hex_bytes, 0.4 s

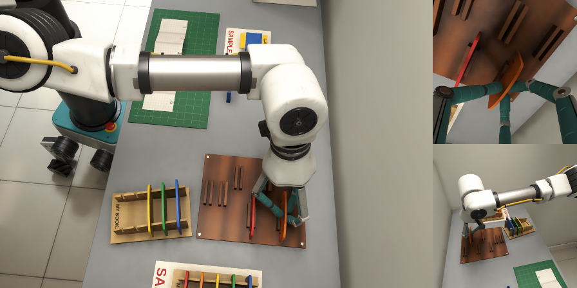R 152 646 167, 15 95 -26, 98 -17 -8, 8, tips 0 -10 200, 10 5 200, -8 5 200. Base. Camera 698, 2 90 44, 100 -2 0

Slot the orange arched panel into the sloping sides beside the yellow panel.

800800800800800800FFF8008CC7A270D76F7858F877077D800800800
